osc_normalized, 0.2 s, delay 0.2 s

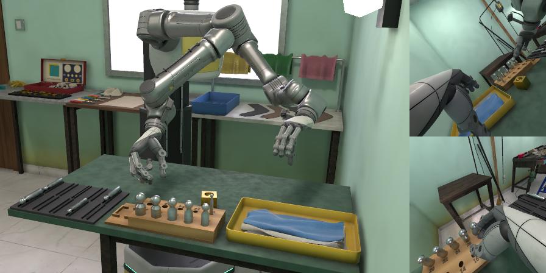R 537 -548 898, 73 -6 -69, -25 -95 -19, 22, tips 15 32 134, 26 69 135, 7 70 135, -11 43 72. L 716 -213 927, 13 -48 -87, -24 84 -49, 93, tips 10 4 133, 25 -106 136, 6 -106 136, -11 -107 132. Base. Camera 1356 -1152 1303, -69 66 -28, 69 73 2

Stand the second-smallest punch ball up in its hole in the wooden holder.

[-0.094, -0.054, -0.003, 0.083, 0.159, -0.099, 0.58, 0.000, 0.000, 0.000, 0.000, 0.000, 0.000, 0.000, 0.000, 0.000, 0.000, 0.000, 0.000, 0.000, 0.000, 0.000, 0.000, 0.000, 0.000, -0.81, 0.000, 0.000, 0.000, 0.000, 0.000, 0.000, 0.000, 0.000, 0.000, 0.000, 0.000, 0.000, 0.000, 0.000, 0.000]
